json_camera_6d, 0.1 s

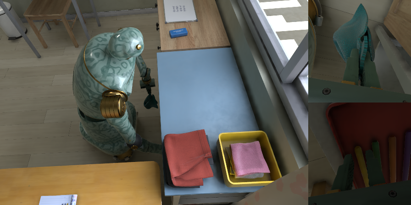R 161 454 1507, 22 65 72, 98 -15 -16, 21. L -37 -84 1654, 13 62 77, 99 -15 -5, 5. Base. Camera 1695, -6 -55 -83
{"right": {"position": [0.161, 0.454, 1.507], "rotation": [-0.004, -0.740, 0.672, 0.975, -0.151, -0.160], "gripper": 0.021}, "left": {"position": [-0.037, -0.084, 1.654], "rotation": [-0.087, -0.771, 0.631, 0.988, -0.148, -0.045], "gripper": 0.005}, "base": [0.000, 0.000, 0.000]}

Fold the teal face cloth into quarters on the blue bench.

{"right": {"position": [0.155, 0.446, 1.498], "rotation": [-0.005, -0.748, 0.664, 0.960, -0.189, -0.206], "gripper": 0.021}, "left": {"position": [-0.037, -0.084, 1.654], "rotation": [-0.084, -0.772, 0.630, 0.988, -0.146, -0.047], "gripper": 0.003}, "base": [0.000, 0.000, 0.000]}
